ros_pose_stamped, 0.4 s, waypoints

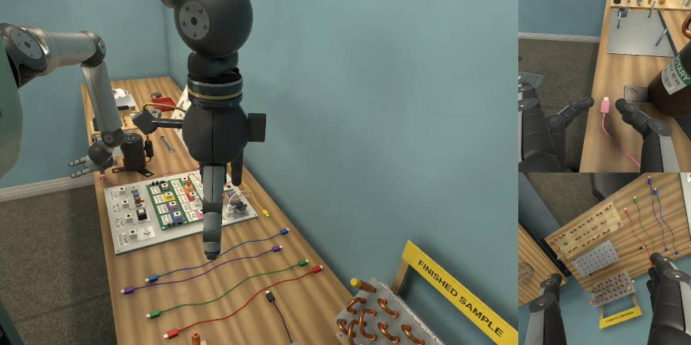R 539 -147 523, 0 0 -100, 0 100 0, 126, tips 0 -75 145, 23 74 147, 0 74 147, -23 74 147. L -7 693 60, -37 66 -66, 90 44 -6, 31, tips 0 25 145, 23 -100 131, 0 -24 146, -23 -101 131. Base. Camera 574 -517 807, 4 85 -53, 100 -2 5
right_pose: {position: {x: 0.5395, y: -0.1467, z: 0.5225}, orientation: {x: -0.001, y: -1.000, z: 0.000, w: 0.000}}
right_gripper: {position: 0.1261}
right_thumb: {thumb_x: 0.0000, thumb_y: -0.0753, thumb_z: 0.1451}
right_index: {index_x: 0.0230, index_y: 0.0736, index_z: 0.1467}
right_middle: {middle_x: 0.0000, middle_y: 0.0736, middle_z: 0.1467}
right_ring: {ring_x: -0.0230, ring_y: 0.0736, ring_z: 0.1467}
left_pose: {position: {x: -0.0070, y: 0.6926, z: 0.0596}, orientation: {x: -0.491, y: -0.766, z: -0.198, w: 0.365}}
left_gripper: {position: 0.0314}
left_thumb: {thumb_x: 0.0000, thumb_y: 0.0254, thumb_z: 0.1446}
left_index: {index_x: 0.0230, index_y: -0.1001, index_z: 0.1314}
left_middle: {middle_x: 0.0000, middle_y: -0.0237, middle_z: 0.1463}
left_ring: {ring_x: -0.0230, ring_y: -0.1009, ring_z: 0.1308}
base: {forward: 0.0000, left: 0.0000, turn_left: 0.000}

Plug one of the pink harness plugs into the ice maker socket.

right_pose: {position: {x: 0.5398, y: -0.1475, z: 0.5221}, orientation: {x: -0.001, y: -1.000, z: 0.000, w: 0.001}}
left_pose: {position: {x: -0.0100, y: 0.6930, z: 0.0106}, orientation: {x: -0.496, y: -0.761, z: -0.200, w: 0.367}}
left_index: {index_x: 0.0230, index_y: -0.1031, index_z: 0.1286}
left_middle: {middle_x: 0.0000, middle_y: -0.0237, middle_z: 0.1462}
left_ring: {ring_x: -0.0230, ring_y: -0.1032, ring_z: 0.1285}
